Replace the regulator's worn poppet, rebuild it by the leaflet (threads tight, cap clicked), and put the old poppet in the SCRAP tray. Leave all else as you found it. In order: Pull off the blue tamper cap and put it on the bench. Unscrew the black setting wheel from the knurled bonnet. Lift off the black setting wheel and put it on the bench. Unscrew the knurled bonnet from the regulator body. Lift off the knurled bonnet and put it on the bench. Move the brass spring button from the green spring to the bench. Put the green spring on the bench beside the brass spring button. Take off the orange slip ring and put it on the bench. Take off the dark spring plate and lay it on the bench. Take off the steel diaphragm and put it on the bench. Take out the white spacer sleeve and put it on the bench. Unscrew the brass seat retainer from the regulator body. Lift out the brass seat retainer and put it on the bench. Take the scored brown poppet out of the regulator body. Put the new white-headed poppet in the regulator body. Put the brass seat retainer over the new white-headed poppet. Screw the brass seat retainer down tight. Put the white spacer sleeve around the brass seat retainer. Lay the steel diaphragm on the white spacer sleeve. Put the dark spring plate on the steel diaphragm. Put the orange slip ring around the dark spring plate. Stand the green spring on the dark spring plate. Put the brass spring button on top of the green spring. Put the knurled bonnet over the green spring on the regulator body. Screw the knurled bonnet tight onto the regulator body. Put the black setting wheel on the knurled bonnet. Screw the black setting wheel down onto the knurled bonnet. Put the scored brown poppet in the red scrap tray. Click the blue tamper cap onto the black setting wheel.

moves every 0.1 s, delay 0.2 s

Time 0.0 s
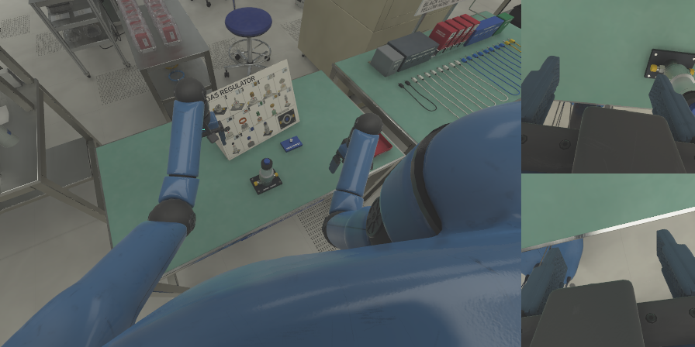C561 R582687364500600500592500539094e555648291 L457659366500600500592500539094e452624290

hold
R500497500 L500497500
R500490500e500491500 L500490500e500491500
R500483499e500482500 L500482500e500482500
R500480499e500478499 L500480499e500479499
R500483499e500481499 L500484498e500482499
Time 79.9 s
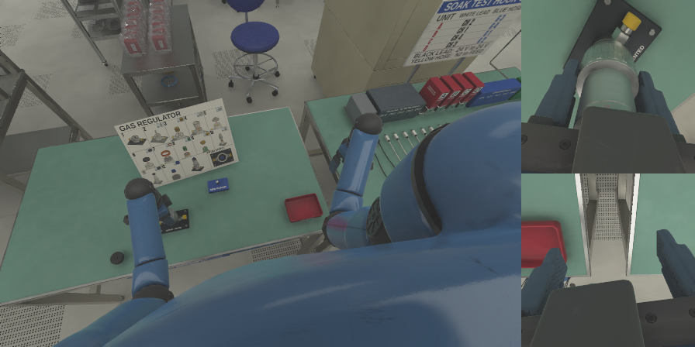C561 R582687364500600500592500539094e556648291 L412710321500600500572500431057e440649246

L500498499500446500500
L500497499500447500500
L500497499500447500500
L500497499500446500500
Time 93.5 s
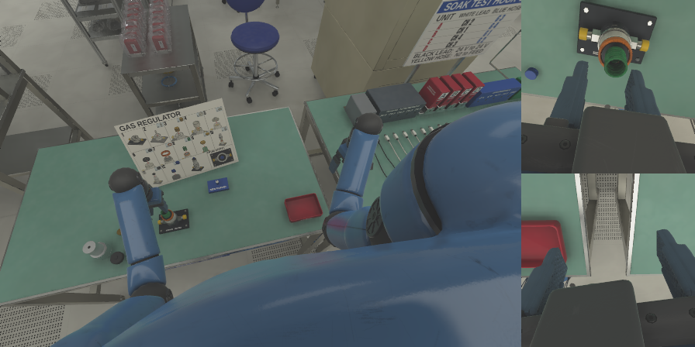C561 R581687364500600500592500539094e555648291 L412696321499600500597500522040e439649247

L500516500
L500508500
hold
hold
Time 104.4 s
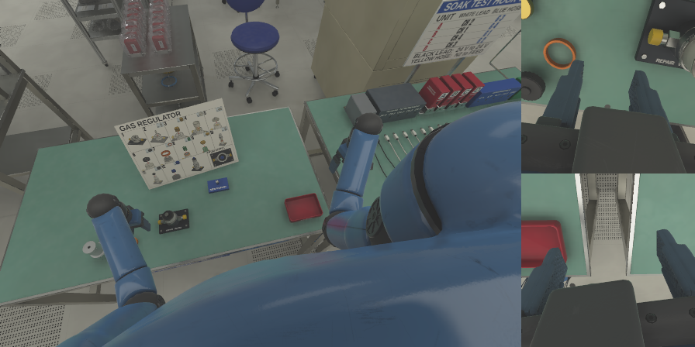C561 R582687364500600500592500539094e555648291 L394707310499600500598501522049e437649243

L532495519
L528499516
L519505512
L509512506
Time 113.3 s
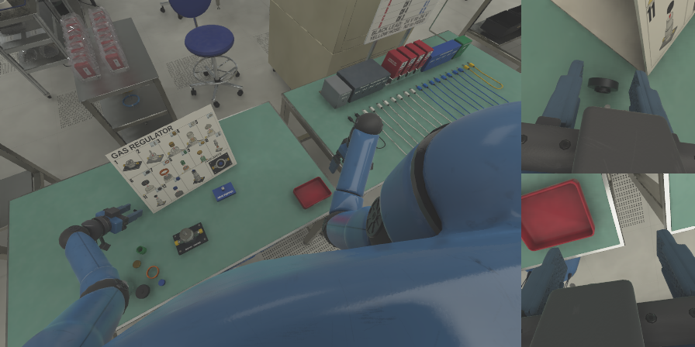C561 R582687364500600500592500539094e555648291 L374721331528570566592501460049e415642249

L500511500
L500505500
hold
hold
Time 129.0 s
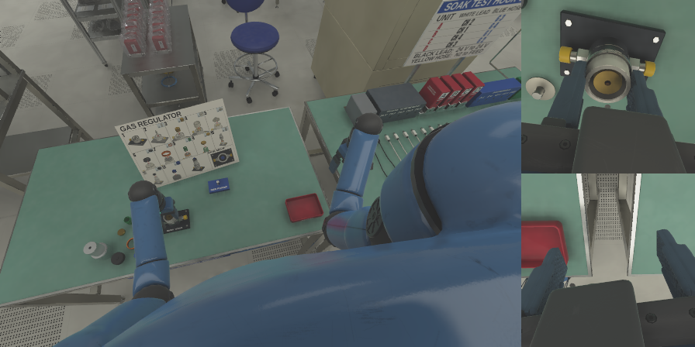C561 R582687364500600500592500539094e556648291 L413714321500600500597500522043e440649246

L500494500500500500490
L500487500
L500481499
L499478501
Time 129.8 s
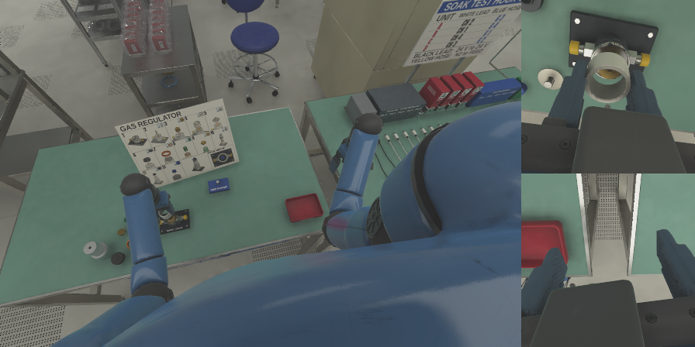C561 R581687364500600500592500539094e555648292 L408704325500600500597500522043e438648250

L471517530
L472526528
L477530522
L484529516
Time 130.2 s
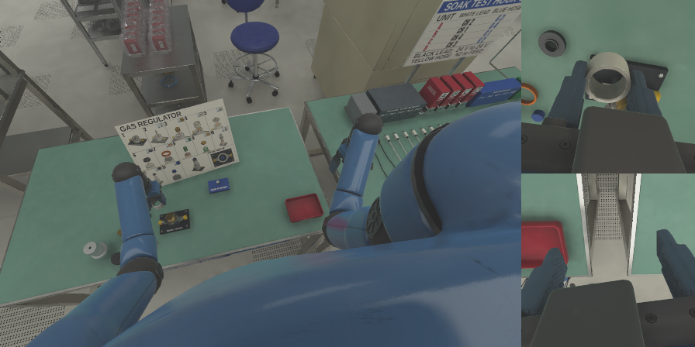C561 R582687364500600500592500539094e556648291 L398711336501600499597500522043e430641264

L492522508
L498513502
L500506499
hold
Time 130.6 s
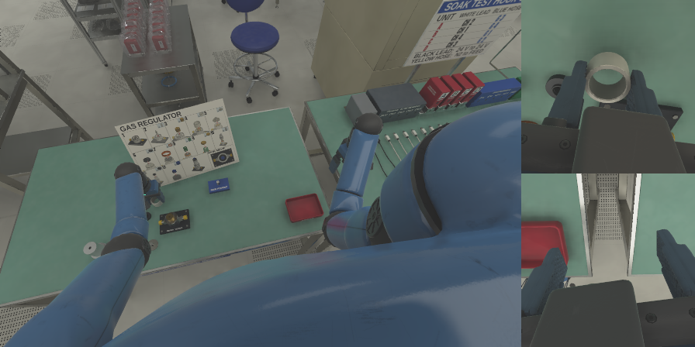C561 R582687364500600500592500539094e556648291 L393722341500600500597500522043e425635273

hold
hold
L501505501
L501510501
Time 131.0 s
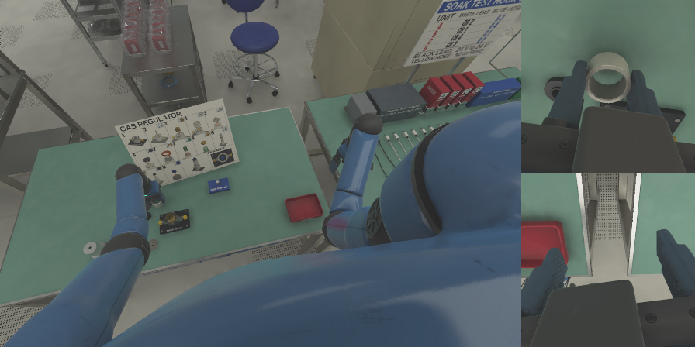C561 R582687364500600500592500539094e555648291 L393722341500600500597500522043e425635273

L500509500
L500506499500500500511
hold
L500500500
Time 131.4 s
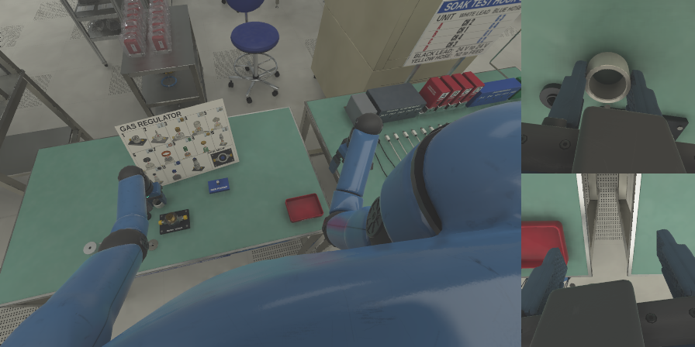C561 R582687364500600500592500539094e556648291 L393726341500600500597500522043e424633275

hold
L500499500500501500500
L500493500500508500500
L500486500500515500500
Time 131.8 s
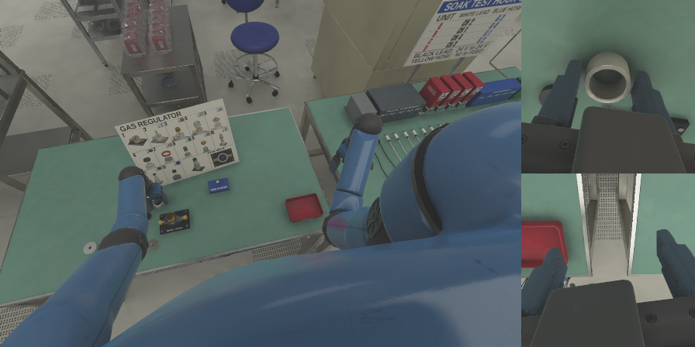C561 R582687364500600500592500539094e556648291 L393725341500600500598500522054e424633275

L502479498500517500500
L505475494500518500487
L514474486500518500500
L523475477500518500500
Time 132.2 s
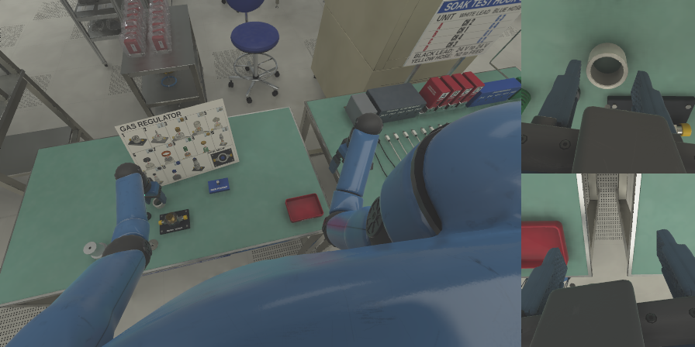C561 R582687364500600500592500539094e556648291 L394717340500600500600500497054e427637270

L529478471500518500500
L530482469500518500500
L529491471499518500500
L525500475499518500500
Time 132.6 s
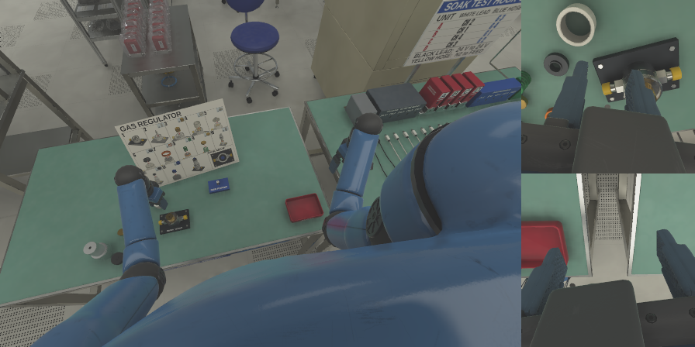C561 R582687364500600500592500539094e555648291 L407706327499600501594501466041e436646254

L516511484499518499500
L506518493500518499500
L502518498500518500500
L500514499500516500500
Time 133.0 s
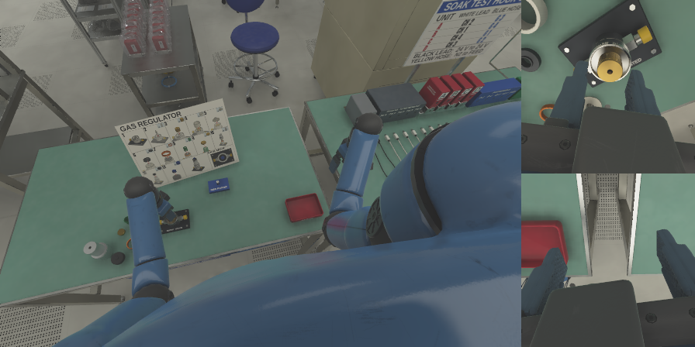C561 R582687364500600500592500539094e555648291 L413711321500600500583500444041e440649246

L500507500500510500500
hold
hold
L500500500
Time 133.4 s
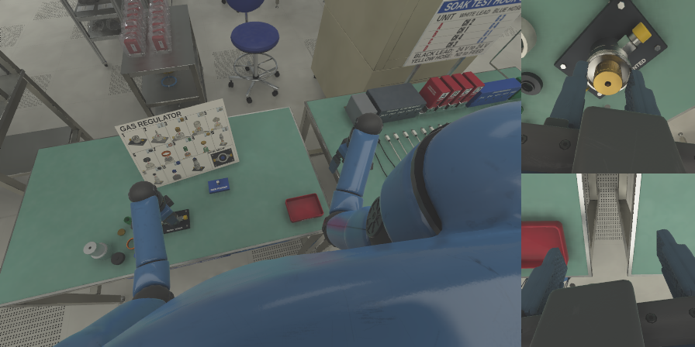C561 R582687364500600500592500539094e556648291 L413714321500600500573500432041e440649246

L500500500500500500460
hold
hold
hold
hold
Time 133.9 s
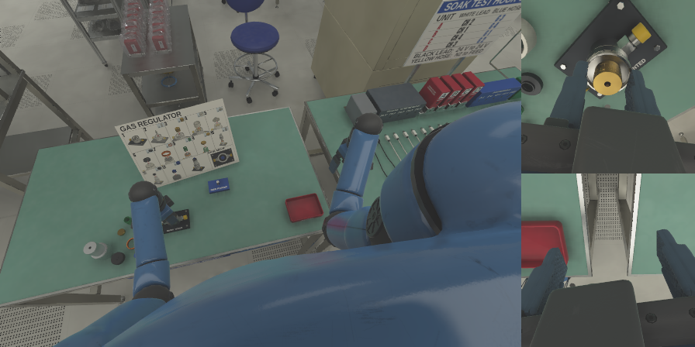C561 R582687364500600500592500539094e556648291 L413714321500600500573500432041e440649246

hold
L500500500500496500500
L500500500500478500500
L500500500500458500500
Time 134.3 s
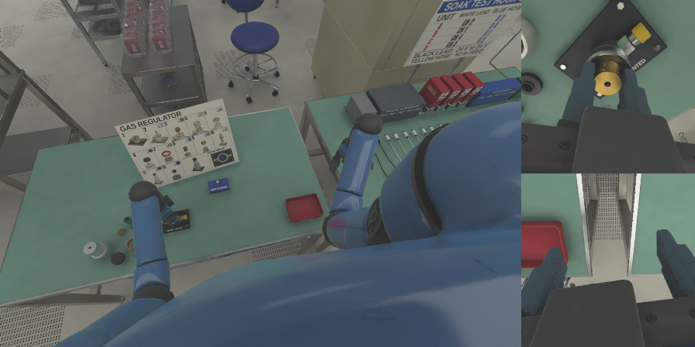C561 R582687364500600500592500539094e555648291 L413714321500600500574500433027e440649246

L500499500500448500500
L500499500500447500500
L500499500500447500500
L500499500500447500500
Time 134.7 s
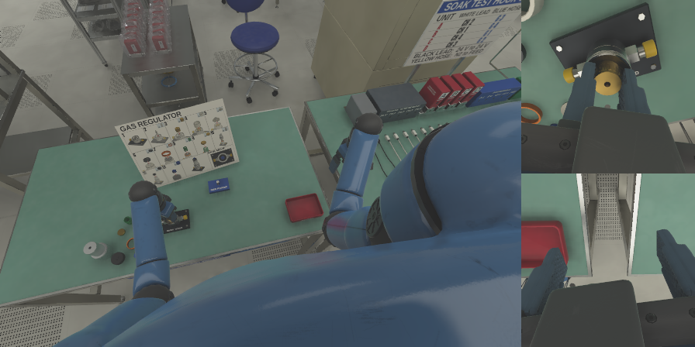C561 R582687364500600500592500539094e556648291 L413714321500600500600500498027e440649246

L500499500500448500500
L500499500500448500500
L500499500500447500500
L500499500500447500500
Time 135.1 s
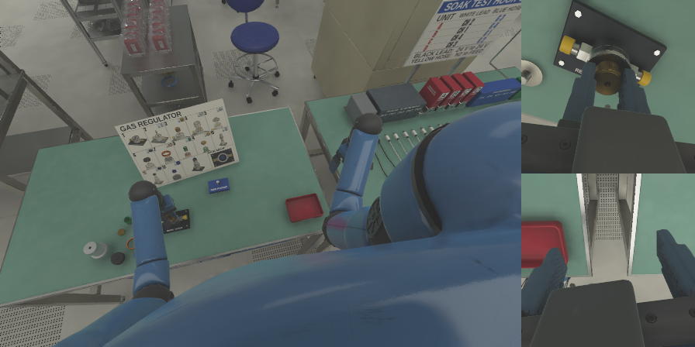C561 R582687364500600500592500539094e556648291 L413714321500600500571500571027e440649246

L500499500500448500500
L500499500500448500500
L500499500500448500500
L500499500500447500500
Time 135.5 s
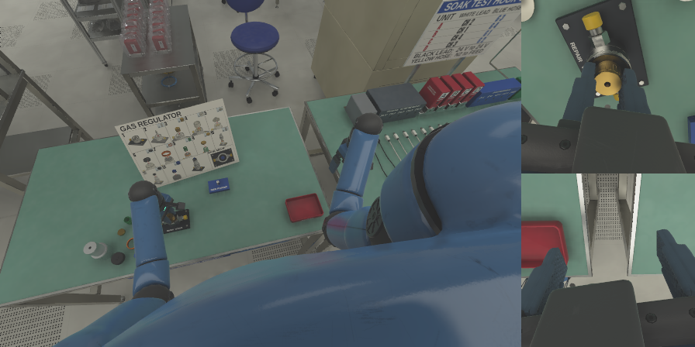C561 R582687364500600500592500539094e556648291 L413714321500600500508500600027e440649246

L500499500500447500500
L500499500500448500500
L500499500500448500500
L500499500500447500500
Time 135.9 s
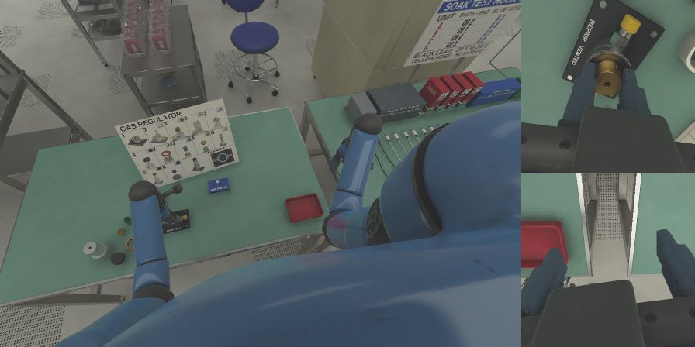C561 R582687364500600500592500539094e556648291 L413714321500600500434500575027e440649246

L500499500500447500500
L500499500500451500500
L500499500500470500500
L500499500500490500500
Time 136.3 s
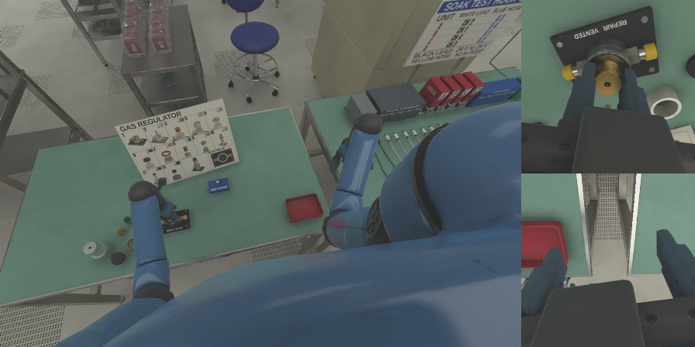C561 R582687364500600500592500539094e555648291 L413714321500600500400500505027e440649246

hold
hold
L500499500500500500511
hold
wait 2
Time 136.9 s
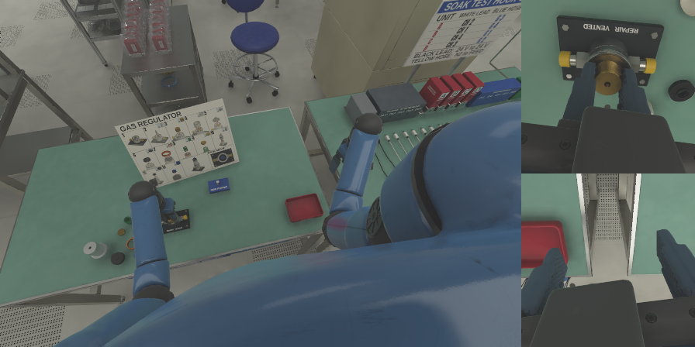C561 R582687364500600500592500539094e556648291 L413714321500600500401500487027e440649246

hold
hold
L500500500500513500500
L500500500500535500500
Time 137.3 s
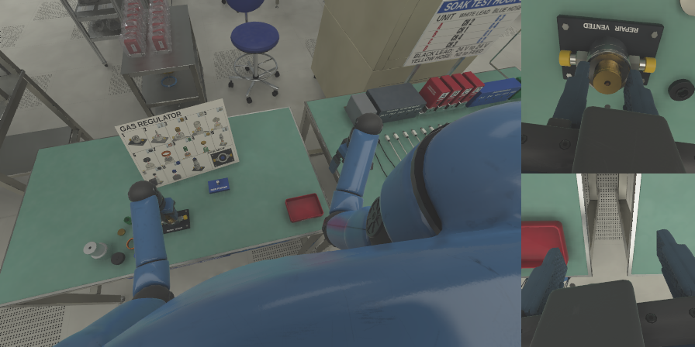C561 R582687364500600500592500539094e555648291 L413714321500600500401500487038e440649246

L500500500500549500500
L500499500500553500500
L500499500500554500500
L500500500500555500500
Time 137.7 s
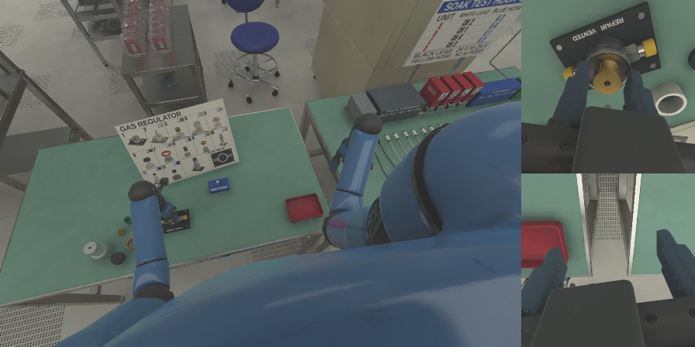C561 R582687364500600500592500539094e555648291 L413714321500600500414500550038e440649246

L500500499500555500500
L500500499500555500500
L500500500500554500500
L500500500500554500500
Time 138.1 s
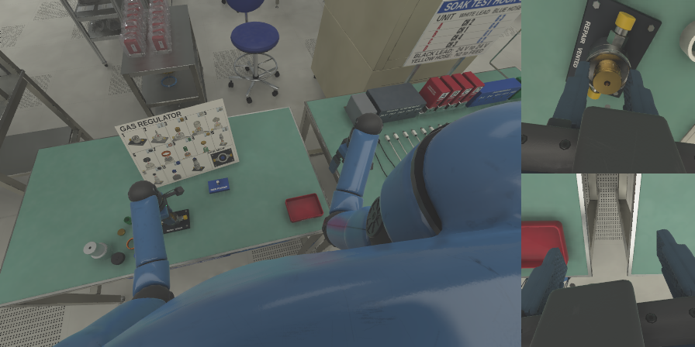C561 R582687364500600500592500539094e556648291 L413714321500600500480500598038e440649246

L500500500500555500500
L500500500500554500500
L500500500500554500500
L500499500500555500500
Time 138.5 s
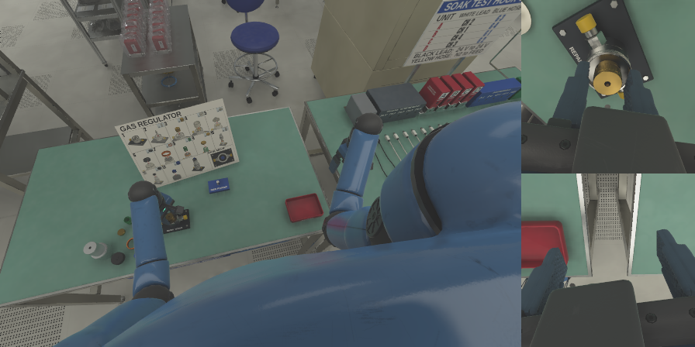C561 R582687364500600500592500539094e556648291 L413714321500600500559500581038e440649246

L500499500500555500500
L500500500500554501500
L500500500500554501500
L500500500500554500500
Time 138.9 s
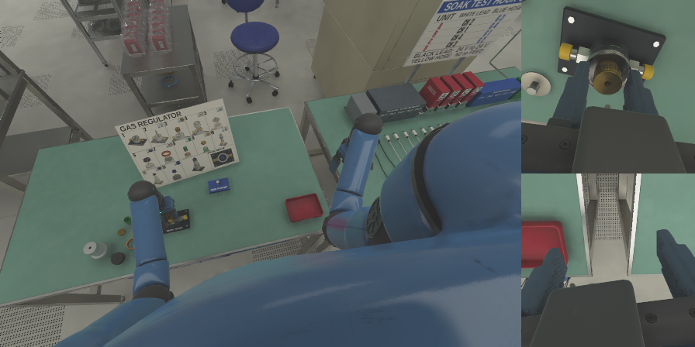C561 R582687364500600500592500539094e556648291 L413714321500600500599500511038e440649246

L500500500500555500500
L500500499500555500500
L500500499500554500500
L500499500500554500500
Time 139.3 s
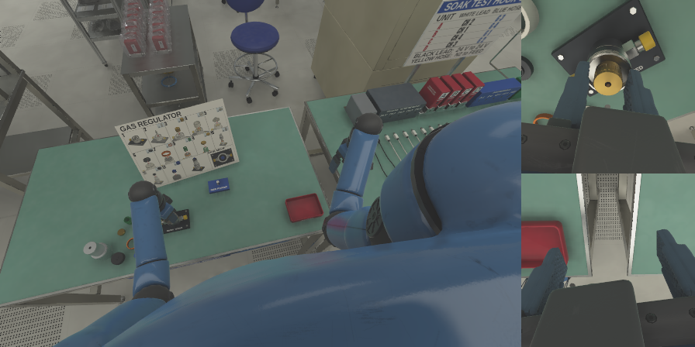C561 R582687364500600500592500539094e556648291 L413714321500600500575500433038e440649246

L500499500500555500500
L500500500500555501500
L500500500500554501500
L501500500500554500500
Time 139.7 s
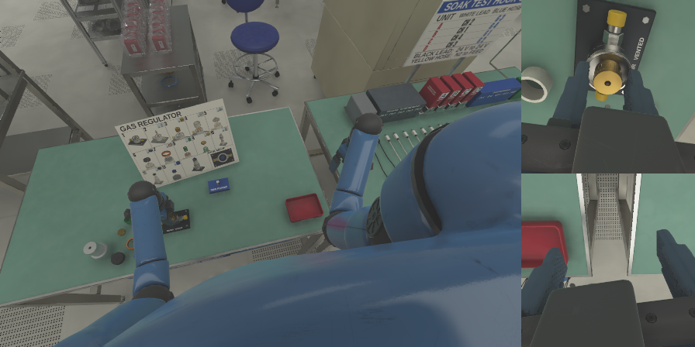C561 R582687364500600500592500539094e556648291 L413714321500600500490500400038e440649246

L500500500500554500500
L500500500500554500500
L500500500500542500500
L500499500500520500500
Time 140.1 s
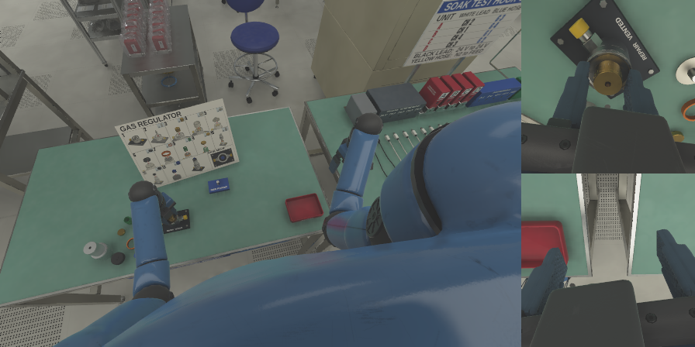C561 R582687364500600500592500539094e556648291 L413714321500600500422500438038e440649246

hold
hold
L500500499500500500462
hold
L500500500
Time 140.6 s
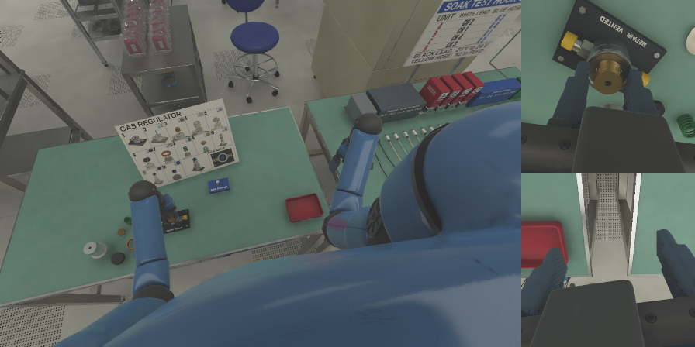C561 R582687364500600500592500539094e555648291 L413714321500600500416500446038e440649246

hold
hold
hold
L500500500500487500500
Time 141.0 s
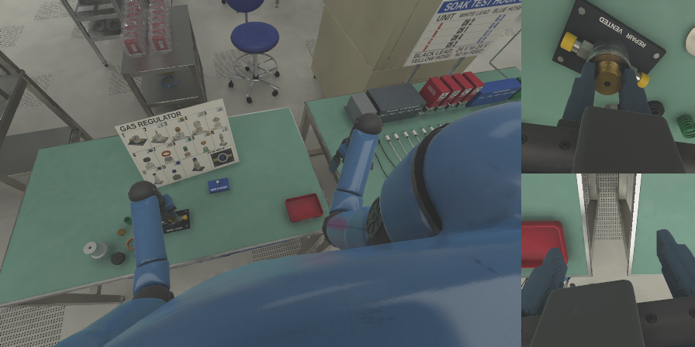C561 R582687364500600500592500539094e555648291 L413714321500600500416500446027e440649246

L500500500500465500500
L500500500500451500500
L500500500500446500500
L500500500500445500500
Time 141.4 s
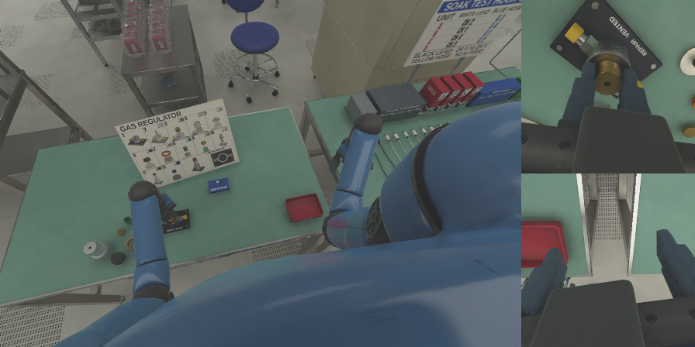C561 R582687364500600500592500539094e555648291 L413714321500600500447500415027e440649246

L500500500500446500500
L500500500500446500500
L500499500500445500500
L500499500500445500500
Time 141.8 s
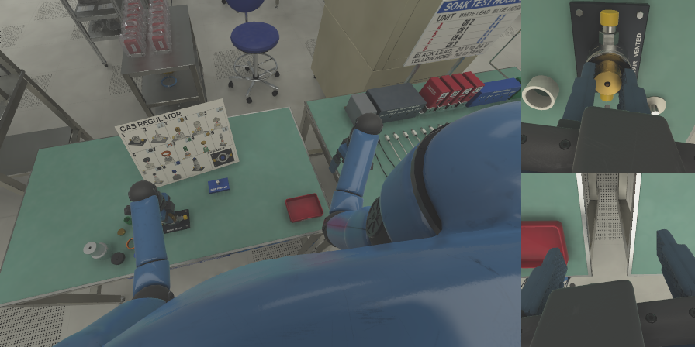C561 R582687364500600500592500539094e555648291 L413714321500600500528500404027e440649246

L500499500500446500500
L500499500500446500500
L500499500500445500500
L500499500500445500500
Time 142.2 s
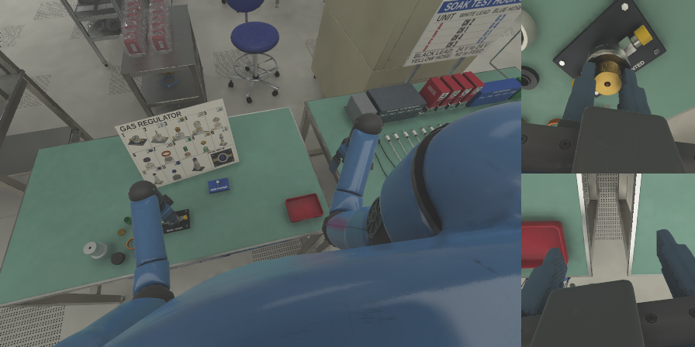C561 R582687364500600500592500539094e556648291 L413714321500600500590500456027e440649246

L500499500500446500500
L500499500500446500500
L500499500500445500500
L500499500500445500500
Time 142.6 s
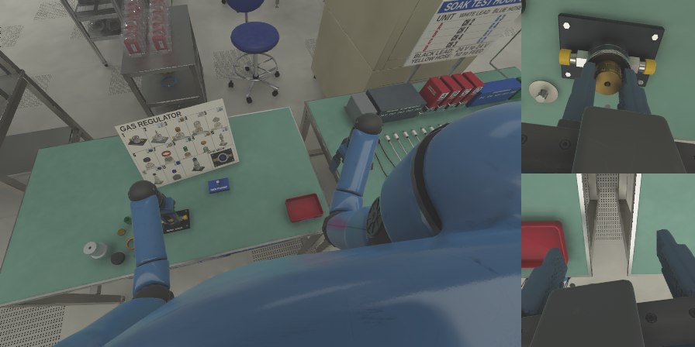C561 R582687364500600500592500539094e556648291 L413714321500600500593500537027e440649246

L500499500500446500500
L500499500500446500500
L500499500500445500500
L500499500500445500500
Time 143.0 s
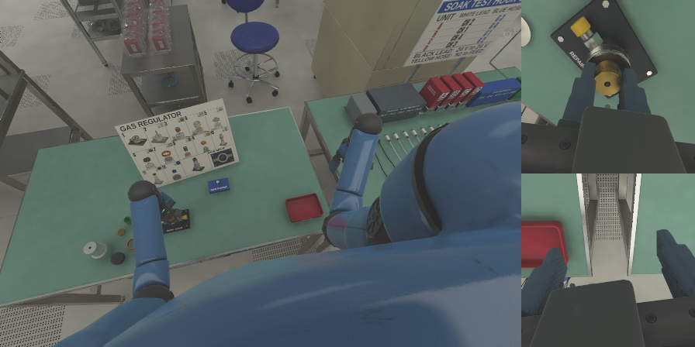C561 R582687364500600500592500539094e556648291 L413714321500600500535500594027e440649246

L500499500500446500500
L500499500500446500500
L500499500500445500500
L500499500500445500500
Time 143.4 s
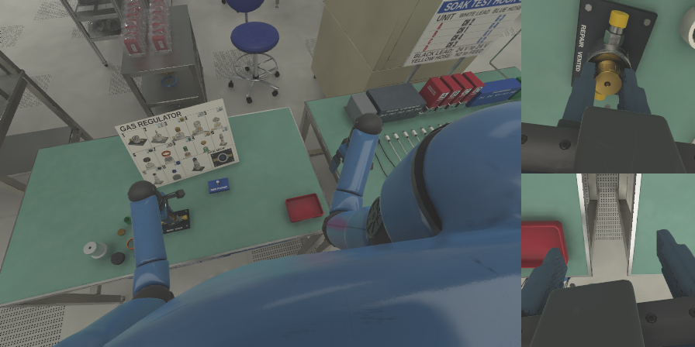C561 R582687364500600500592500539094e556648291 L413714321500600500454500589027e440649246

L500499500500446500500
L500499500500446500500
L500499500500446500500
L500499500500458500500
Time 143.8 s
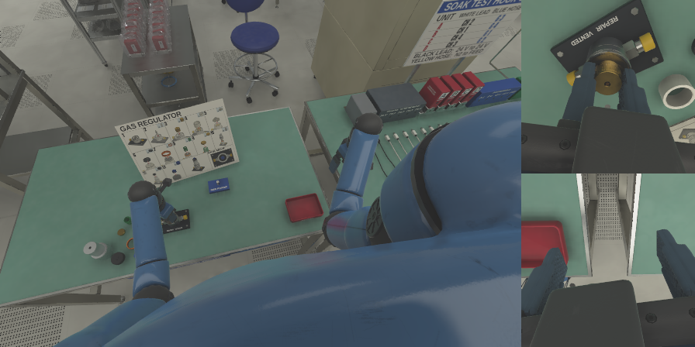C561 R582687364500600500592500539094e555648291 L413714321500600500403500526027e440649246

L500499500500480500500
hold
hold
L500499500500500500511
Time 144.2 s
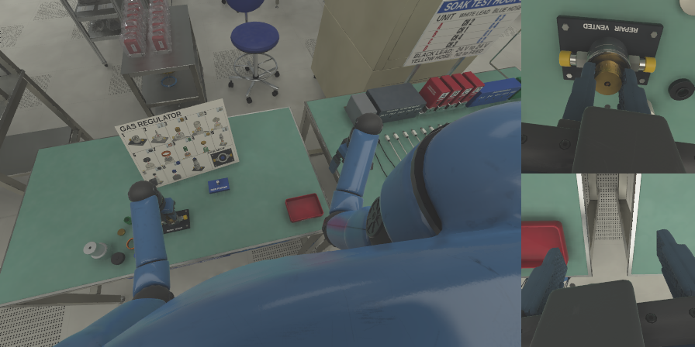C561 R582687364500600500592500539094e556648291 L413714321500600500401500488027e440649246

hold
hold
hold
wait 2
L500500500500504500500
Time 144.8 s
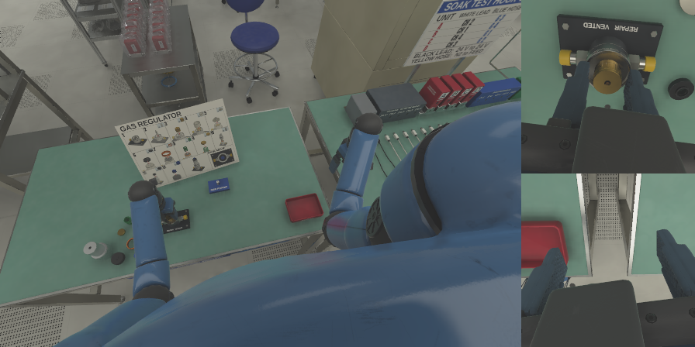C561 R582687364500600500592500539094e555648291 L413714321500600500401500488038e440649246

L500500500500523500500
L500500500500543500500
L500500500500552500500
L500500500500555500500
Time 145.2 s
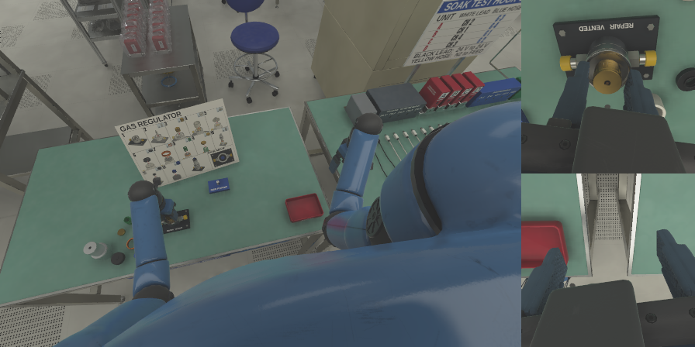C561 R582687364500600500592500539094e555648291 L413714321500600500405500531038e440649246

L500499500500555500500
L500499499500555500500
L500500499500554500500
L500500500500554500500
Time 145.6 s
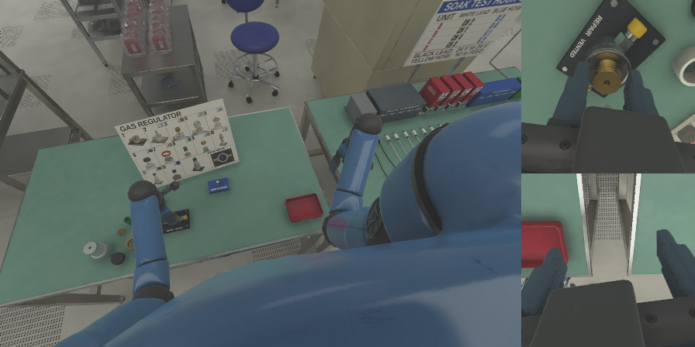C561 R582687364500600500592500539094e556648291 L413713321500600500451500587038e440649246

L500500500500555500500
L500500500500555500500
L500500500500554500500
L500500500500554501500
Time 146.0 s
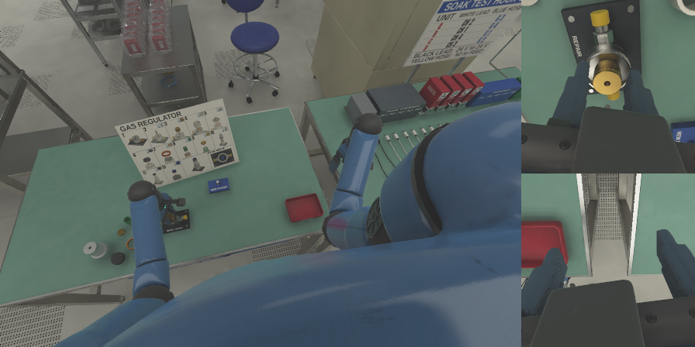C561 R582687364500600500592500539094e556648291 L413714321500600500531500595038e440649246

L500500500500554501500
L501500500500555500500
L500499500500555500500
L500499499500554500500
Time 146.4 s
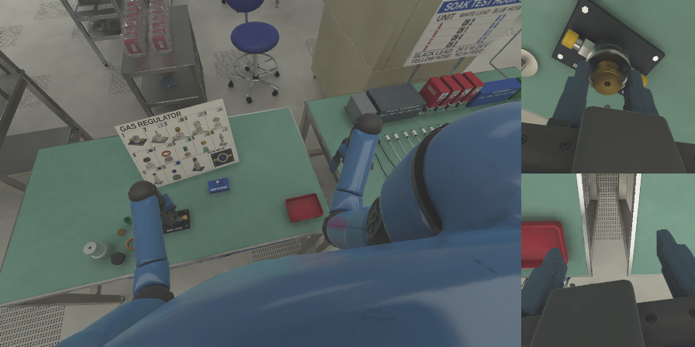C561 R582687364500600500592500539094e555648291 L413714321500600501591500541038e440649246

L500500499499554500500
L500500500500555501500
L500500500500555500500
L500500500500554500500
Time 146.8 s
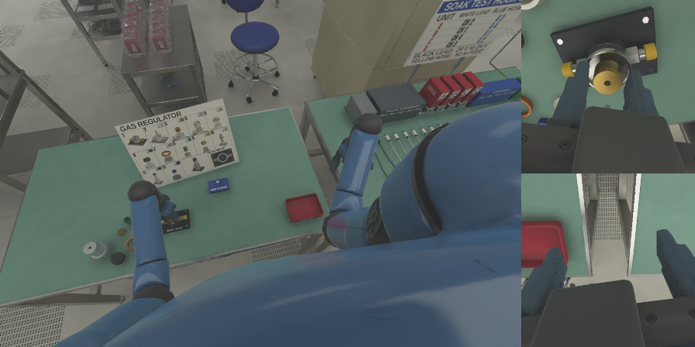C561 R582687364500600500592500539094e556648291 L413714321500600500587500450038e440649246

L500500500500554500500
L500500500500554501500
L500500500500554501500
L500499500500555500500
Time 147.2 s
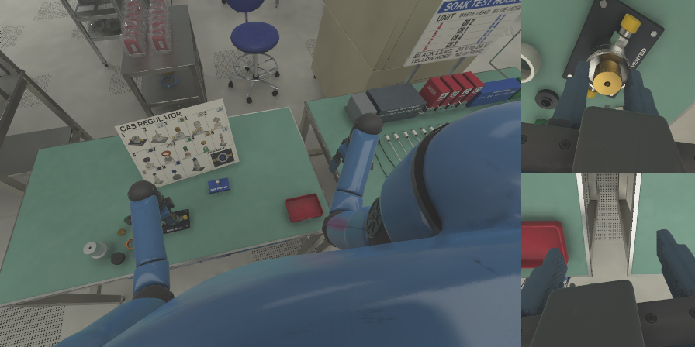C561 R582687364500600500592500539094e556648291 L413714321500600500532500405038e440649246

L500499500500555500500
L500500500500554500500
L500500499500554500500
L500500500500551500500
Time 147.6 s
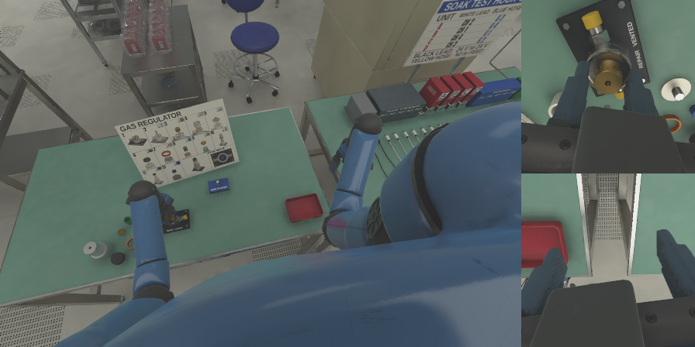C561 R582687364500600500592500539094e555648291 L413714321500600500451500413038e440649246

L500500500500532500500
hold
hold
L500500500500500500462
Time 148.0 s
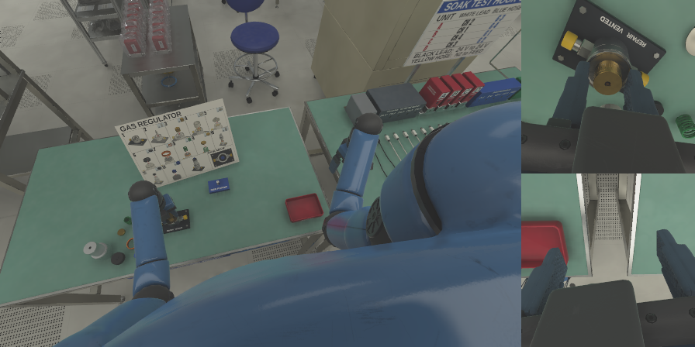C561 R582687364500600500592500539094e556648291 L413714321500600500416500446038e440649246

hold
hold
hold
hold
hold
